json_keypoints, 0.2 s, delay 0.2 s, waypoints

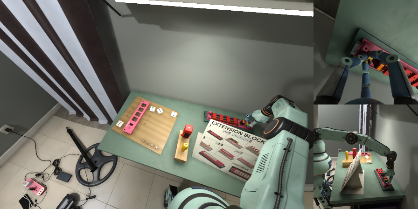R 614 -322 54, -1 4 -100, -1 100 4, 11, tips 0 -4 146, 16 10 146, -15 9 146. Base. Camera 40 231 803, 58 17 -79, 29 -96 0
{"arm": {"points": [614.8, -327.2, 173.8, 614.1, -337.8, 53.3, 613.8, -307.0, 54.6], "thumb": [0.0, -3.9, 146.1], "index": [16.5, 9.7, 146.1], "middle": [-15.0, 8.6, 146.0]}, "base": [0.0, 0.0, 0.000]}

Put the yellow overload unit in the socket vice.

{"arm": {"points": [613.1, -327.6, 168.0, 613.5, -332.6, 47.7, 613.1, -312.6, 48.5], "thumb": [0.0, -2.4, 144.9], "index": [8.6, 8.4, 143.1], "middle": [-6.1, 6.5, 142.2]}, "base": [0.0, -0.5, 0.000]}
